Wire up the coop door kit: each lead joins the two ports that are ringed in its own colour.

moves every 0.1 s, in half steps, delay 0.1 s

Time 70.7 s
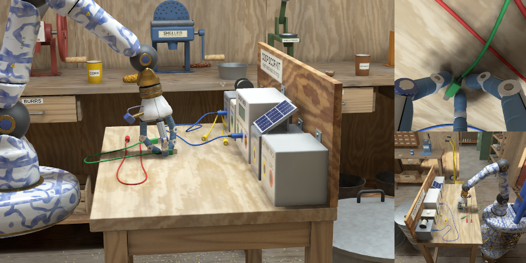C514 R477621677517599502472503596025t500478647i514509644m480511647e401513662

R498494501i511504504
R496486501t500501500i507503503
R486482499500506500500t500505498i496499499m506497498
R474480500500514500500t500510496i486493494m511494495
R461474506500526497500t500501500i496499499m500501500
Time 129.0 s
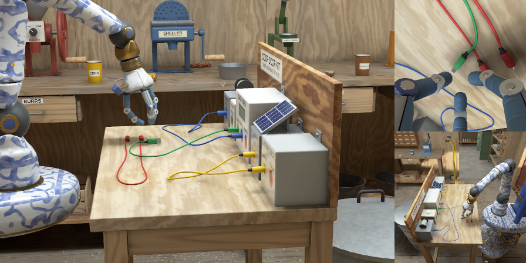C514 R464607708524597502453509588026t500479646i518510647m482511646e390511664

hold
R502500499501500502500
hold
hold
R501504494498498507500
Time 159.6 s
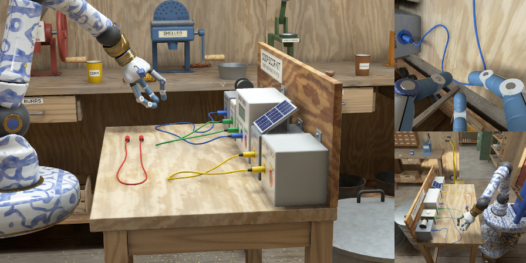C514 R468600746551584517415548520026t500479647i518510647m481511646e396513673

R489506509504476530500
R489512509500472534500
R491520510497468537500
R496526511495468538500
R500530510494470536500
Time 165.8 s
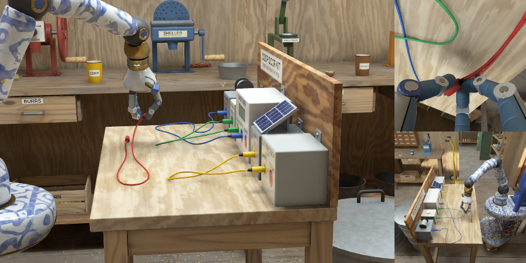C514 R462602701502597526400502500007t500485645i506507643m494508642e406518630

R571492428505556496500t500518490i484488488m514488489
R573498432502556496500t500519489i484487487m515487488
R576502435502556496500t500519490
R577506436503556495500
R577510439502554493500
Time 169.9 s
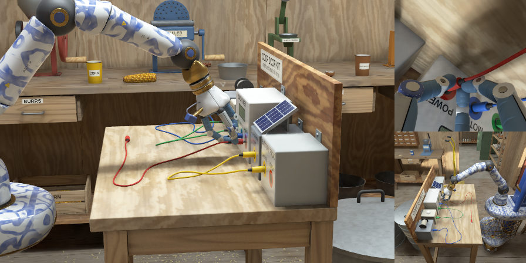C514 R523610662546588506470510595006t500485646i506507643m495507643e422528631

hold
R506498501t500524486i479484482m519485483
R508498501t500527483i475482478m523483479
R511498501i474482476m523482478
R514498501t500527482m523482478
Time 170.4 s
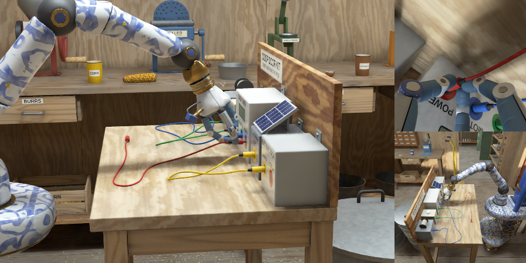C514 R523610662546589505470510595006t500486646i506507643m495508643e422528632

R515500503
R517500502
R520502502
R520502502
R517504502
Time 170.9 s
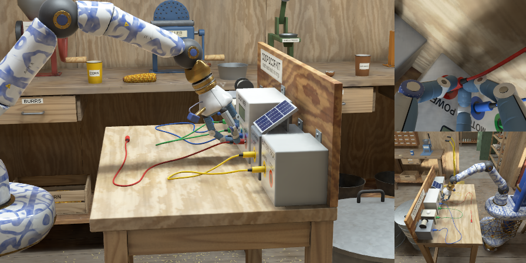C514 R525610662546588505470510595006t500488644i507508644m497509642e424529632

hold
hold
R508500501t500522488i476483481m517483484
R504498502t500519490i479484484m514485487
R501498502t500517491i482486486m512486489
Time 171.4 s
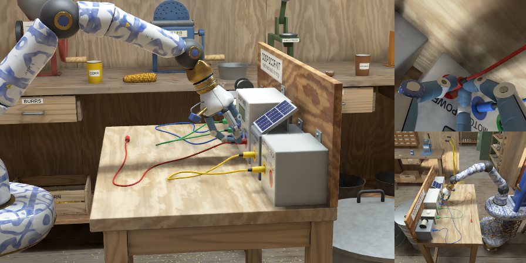C514 R525610662546588505470511595006t500488644i508508644m497509642e424529632

R498500501t500516492i483487488m510487491
Rt500515493i485487489m509488492
R500500500t500514493i486488490m509489492
R500500500t500512494i489490492m506491494
Rt500509496i494493496m502494498
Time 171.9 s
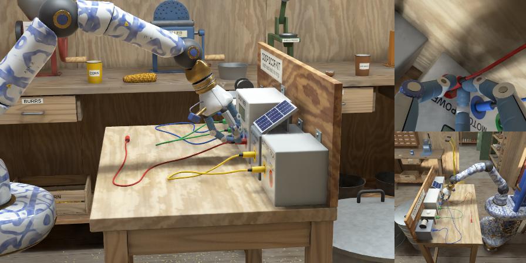C514 R525610662547588505470511595006t500486646i507507644m495507643e423529632

Rt500505498i498496499m497497501
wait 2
Rt500503498i501497499m497499500
Rt500497500i507500501m492502502
Rt500494500i511503501m490504502
Rt500493500i511503502m491505502
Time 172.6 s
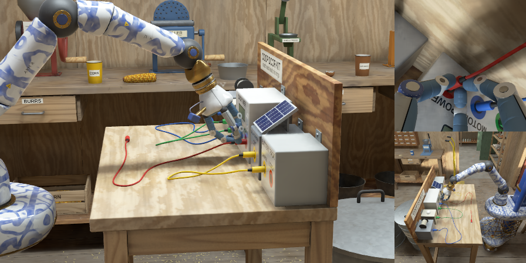C514 R525610662547588505470511595012t500484646i509508645m489506645e423529632

R499500498t500494500i510503501
Rt500498500i505501501
Ri502500501m497501501
hold
R496496501m497501501
R491492502i500499500m498500501
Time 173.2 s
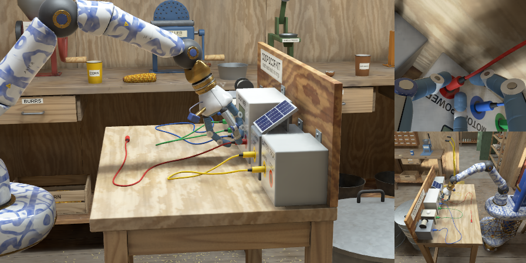C514 R525610662547588505470511595027t500478646i519511647m483510646e423528632

R481488503t500501500i499499499
R468484506m501500500
R445474515501498502500i499500500
R420470525501492502500
R407472535500480503500
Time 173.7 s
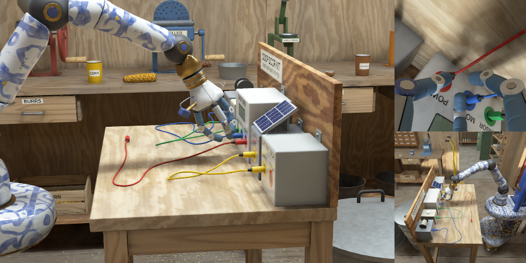C514 R514605665547588506468510594026t500479646i519510646m481511647e412521631

R406478544499468508500
R407486548499460508500
R406490552499454508500
R407492557498452510500
R411496558496450511500
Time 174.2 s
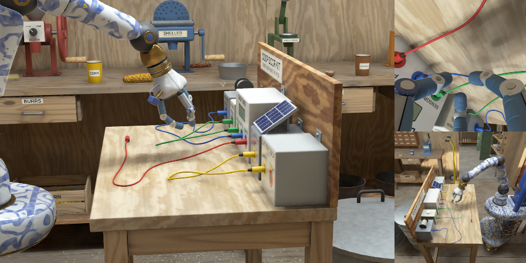C514 R491600676539590519442509581026t500479646i518511647m482511647e399515628

R410498561496446511500
R410500561496444511500
R413504564493442511500
R416508567492440509500
R417514569491438508500
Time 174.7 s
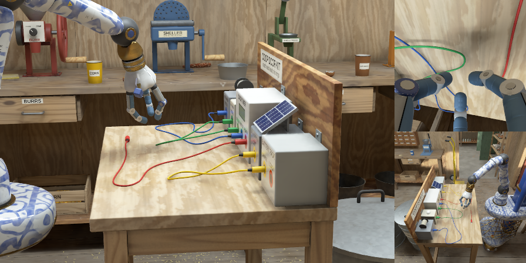C514 R463601695517594528407505537026t500479646i518511647m482511647e394514628

R421518565492438506500
R438522557491444505500
R457524546493452504500e532514526
R479524531497468503500
R494520515498484501500
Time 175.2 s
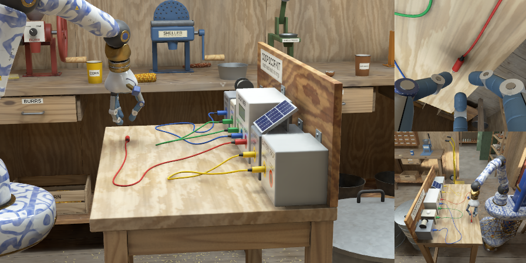C514 R446606709499597525401502489026t500479646i518511647m482511647e400516633

R499512506
hold
hold
hold
R506512501t500498501i501501500m499500500
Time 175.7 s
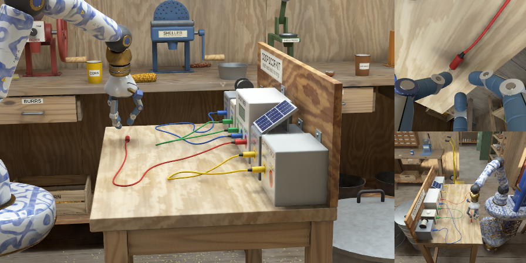C514 R445608711497597524402502482026t500479646i518511647m482511647e403518635

R510528500
R511546501500498500500t500498500
R508552501
R506542501
R502528499
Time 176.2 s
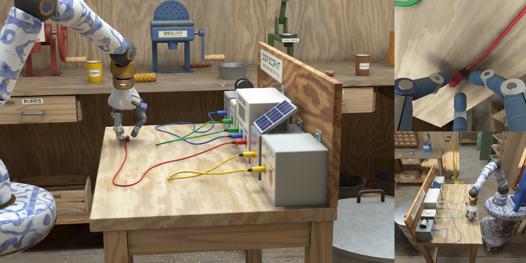C514 R448619712497597524402501481029t500477646i519511646m481511647e409521637

Ri501500500
R501510502i503501501m502499499
Rt500506498i497497499m508495496
Rt500513495i489493495m517490491
Rt500520491i481488489m524486485
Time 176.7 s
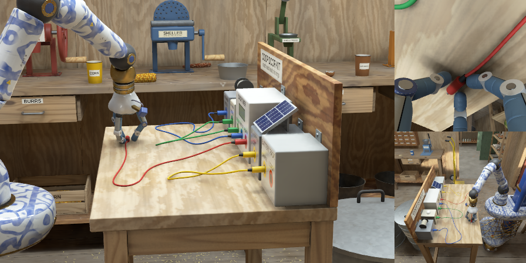C514 R448621711497597524402502481020t500480646i513509643m485509645e410521637

R500504500t500517491i482489488m520488486
R499504498t500517492i485489490m514489491
R499506498t500518491m510488492
R497508500t500517492i485489490m513489490
Rm514488489
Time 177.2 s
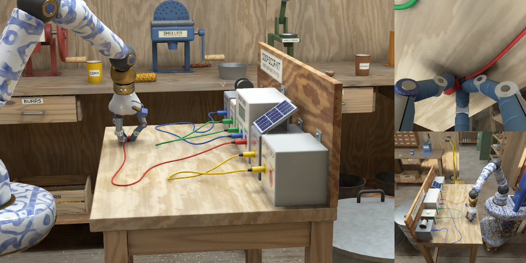C514 R448621711498597524402503481007t500484644i507507642m495506641e410521637

R497510500
hold
hold
R499506498
R497500500
R497488500
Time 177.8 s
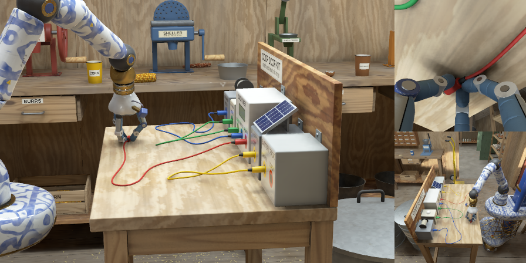C514 R448621711498597524402503481007t500484644i507507642m495506642e410521637

R499472498
R500462500t500513495i490492494m508491494
R500462500i491492494m508492494
R500470500
R500480500i490492494m509491494
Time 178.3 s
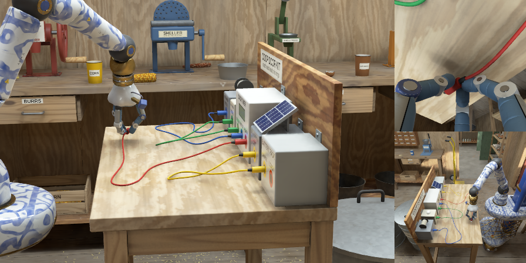C514 R448614711497597524402502481007t500484645i507507643m495507642e407520636

R500488500
hold
Rt500514493i489491493m509491493
hold
hold
R504488492500508500500
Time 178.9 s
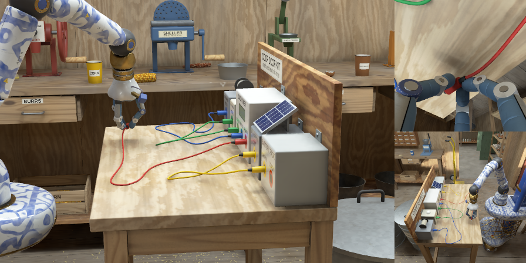C514 R448611711497597524402502481007t500484646i508507643m495507643e406519635

R511476478502516499500
R523470452502522499500
R538468430503528500500
R548472414504532499500
R550480407502530499500
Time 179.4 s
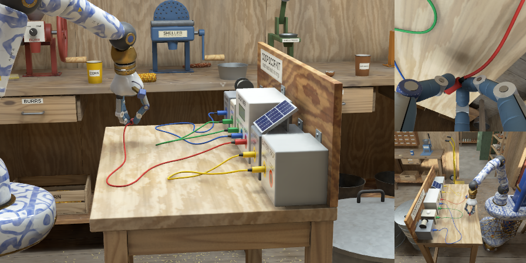C514 R453605702502597526400502498007t500484646i508507643m495507643e400516630

R551486405502528499500
R551490405502528499500t500515493m510490492
R551490405502526499500
R551492405502526499500i488491492
R551494405500526497500
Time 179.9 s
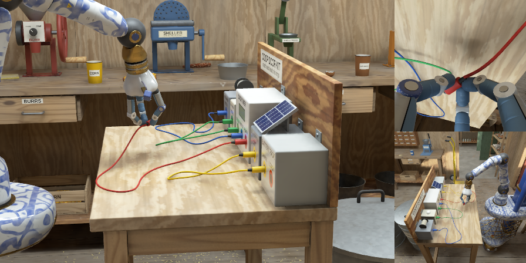C514 R469601673511596527404503527007t500484646i508507643m495507643e393513623

R551496405500526497500
R553496407500524497500t500516492i487490491m511490491
R553498407500524497500t500515493i488491492m510490492
R553500407500526497500
R553500407500526497500
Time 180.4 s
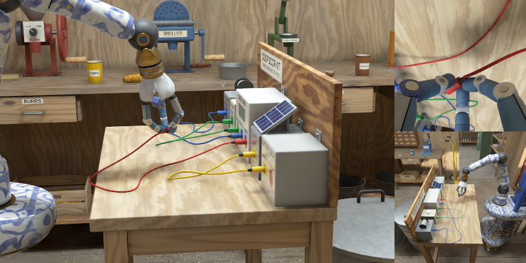C514 R484600647519595525414504550007t500484646i507507643m495507643e397514618

R553502407500524497500
R556504407500524497500
R556504407500526497500t500517491i486489490m513489490
R554506408500526497500t500519490i484488488m515487488
R555508410499526496500t500521489i482486486m517486486
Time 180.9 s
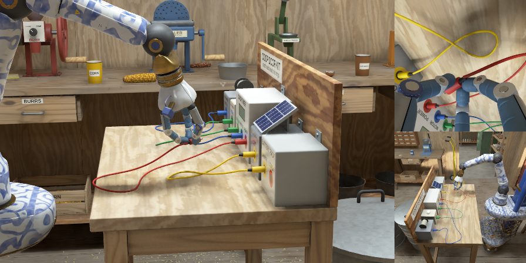C514 R499601621526594520428505569007t500484646i507507643m495507643e406518611

R557510412499528496500
R557510412499528496500i481486486
R557514412499526496500
R558518416499528496500
R558522423499528496500
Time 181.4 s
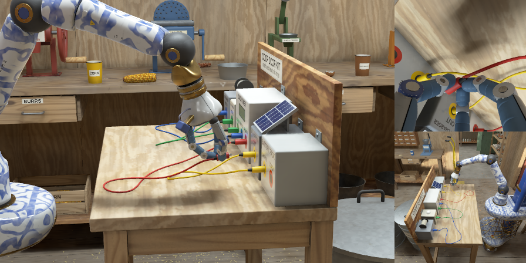C514 R515604596533594513448507585006t500485646i507507644m495507643e419527603

R554524440499526496500
R544526459499524496500
R531522477497518497500
R518516490499510498500
R507506499499504498500t500519490i484488488m515487488
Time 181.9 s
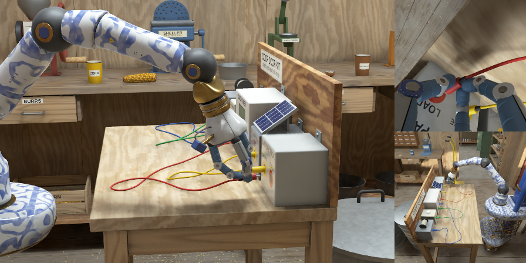C514 R526610583537593505467508594006t500485646i507507644m495507643e427534601

R501502502499502498500t500515493i488490492m511490492
hold
hold
Rm512489491
R500498500
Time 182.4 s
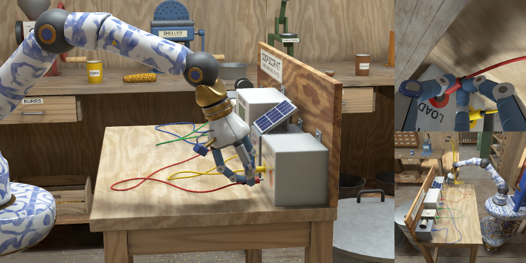C514 R528611583537593504469509595007t500484647i507507644m495507644e428534601

R504498499
R510498500500498497500
R513498500
R510498500500498497500
R508500501
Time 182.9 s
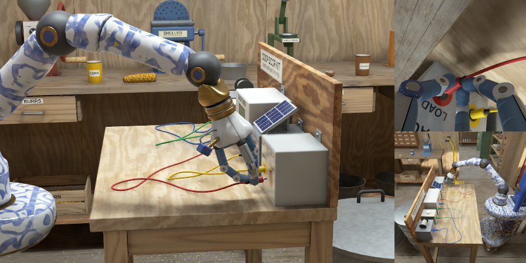C514 R530611582539592504468509594007t500484647i507507644m495507644e429536601

R507500502
R505502503
R504502502
R504500502
R503500500
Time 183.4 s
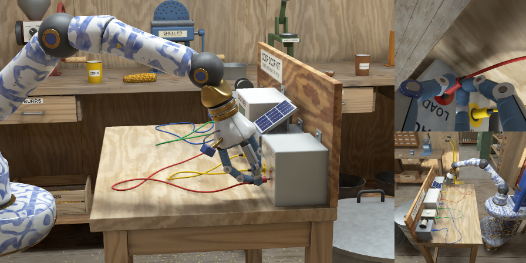C514 R531611583539592504468509594007t500484647i507507644m495507644e430537601

R503500500
hold
R501498502
R501494502500500497500t500518491i484488489m514488489
R500492500501500494500t500520489i482487487m516486487
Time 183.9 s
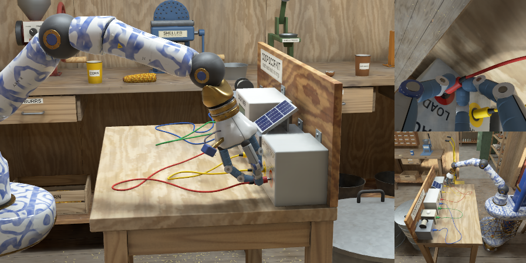C514 R532611583540592504468509594007t500484647i507507644m496507644e430537601

R502492499501500489500t500522487i480485484m518485484
R502494499501500486500
R502494499503500487500
R502496499501500492500t500522488
hold
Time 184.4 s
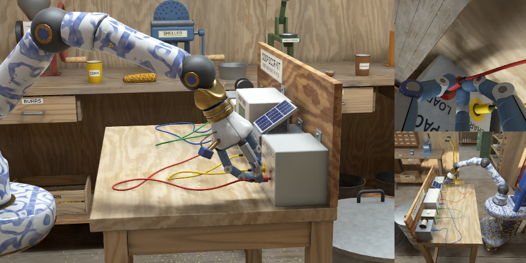C514 R532610583548588506469511594006t500485646i507507644m496507644e426534600

hold
hold
R506498501t500527483i474482477m524481477
R508498501t500528482i472481475m525481475
R511498501m525480475
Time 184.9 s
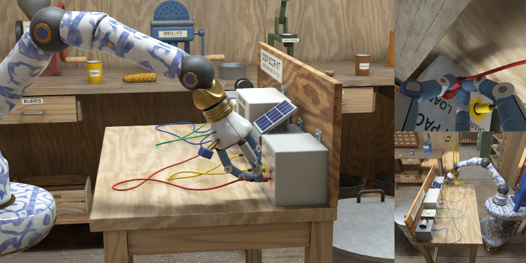C514 R532610583548587505469511594006t500486646i507507644m497507644e426533600

R514500501t500528482
R515500503
R517500502
R517502502
R517502502
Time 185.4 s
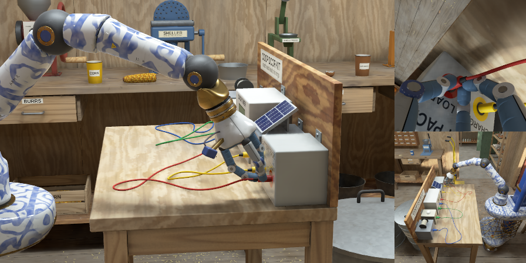C514 R534610583548588505469511594006t500486646i508507644m497508643e428535600

hold
Rt500526483i472481475m523480476
Rt500522487i476483481m519482482
Rt500518490i480485485m515485486
Rt500514493i484488490m510487491
Rt500510495i489491493m505490495
hold
R508500501t500511495i488490492m505489494
R503498500i486489491m506489493
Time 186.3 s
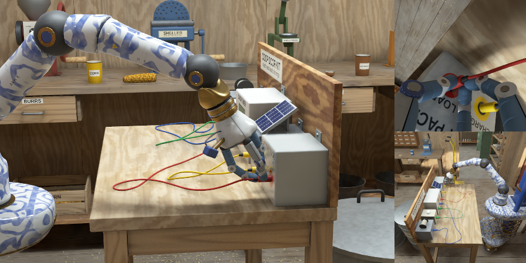C514 R534609583548588505469511594007t500487645i510509645m499508643e428536600

R500498500i486489492m506489494
R499500498t500508497i491493496m502493498
R496500498t500507497i492493496m501494498
Rt500506497i495495497m500496499
Rt500505497i497496497m500497499
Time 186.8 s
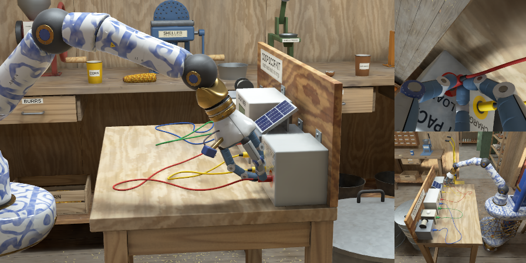C514 R534609583549587505469512594006t500486646i509508645m496506644e427534600

Ri497496498
Rm500496500
Rt500505498i497495498m500496499
Rt500504498i498496498m500497499
Rt500501499i499499499m501499499
Rt500499500i501500500m500501500
Rt500498500i502501500m500501500
Rt500498500i503501500m499502500
Rt500497500i503501500m498502500
Rt500494500i507502500m493504500
Ri509502501m490503501
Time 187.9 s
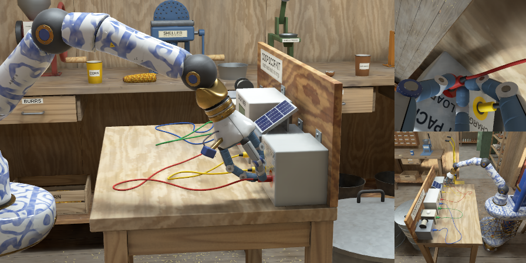C514 R534609583549587505469512594012t500483646i511510645m493508644e427534600

Rt500497501i510501502m490502502
Rt500499501i509500502m493501502
hold
R496498501i505500501m498501501
R491492502t500497500i506501501m495502501
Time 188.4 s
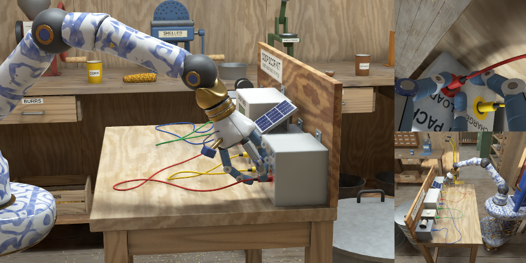C514 R533609583549587505469512594027t500479647i521511647m483510646e427534600

R490482500t500491500i511504500m491505500
R487470500500500503500t500486500i516508499m487507500e492490512
R477450501499500506500t500486500i517509498m487507500
R466430500499500506500i511507499
R452424496499500508500i500502500
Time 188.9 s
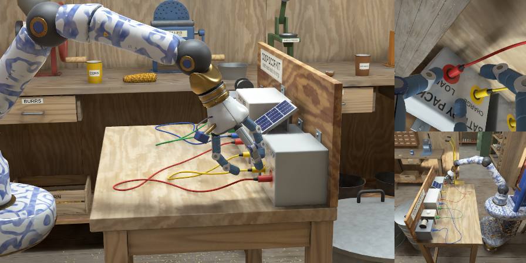C514 R528598583546588505469511594061t500463647i539520646m469518647e422529602

R444428495500500510500i495499501
R437434493
R433440488
R434450490i498499500
R440460490
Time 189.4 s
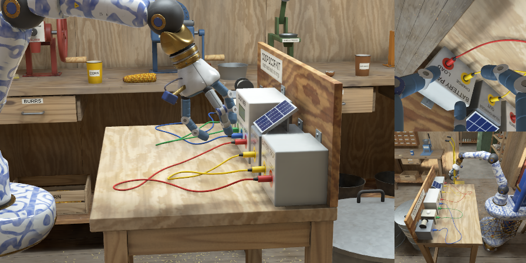C514 R512582581543590505468510594061t500462647i534519647m467519647e410521605

R457474492
R475486495
R489494499
hold
hold
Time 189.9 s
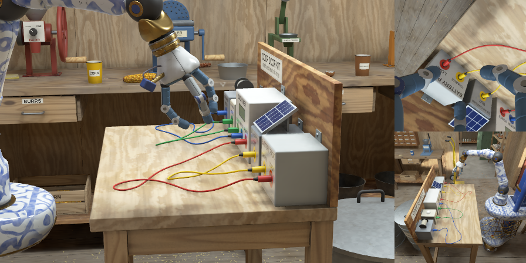C514 R503577580543590505468510594060t500462647i533519647m467519647e401517607

hold
hold
hold
hold
hold
